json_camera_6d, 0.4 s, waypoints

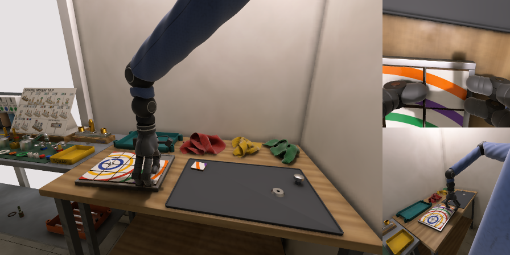R -144 183 641, 1 95 30, -14 30 -94, 46, tips 0 -35 159, 15 34 160, -15 34 160. Base. Camera 390, -1 -96 -29
{"arm": {"position": [-0.144, 0.183, 0.641], "rotation": [0.990, 0.029, -0.140, -0.142, 0.299, -0.943], "gripper": 0.046, "thumb": [0.000, -0.035, 0.159], "index": [0.015, 0.034, 0.160], "middle": [-0.015, 0.034, 0.160]}, "base": [0.000, 0.000, 0.000]}

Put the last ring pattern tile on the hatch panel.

{"arm": {"position": [-0.145, 0.178, 0.640], "rotation": [0.990, 0.029, -0.140, -0.142, 0.299, -0.943], "gripper": 0.050, "thumb": [0.000, -0.037, 0.160], "index": [0.015, 0.036, 0.162], "middle": [-0.015, 0.036, 0.162]}, "base": [0.000, 0.000, 0.000]}
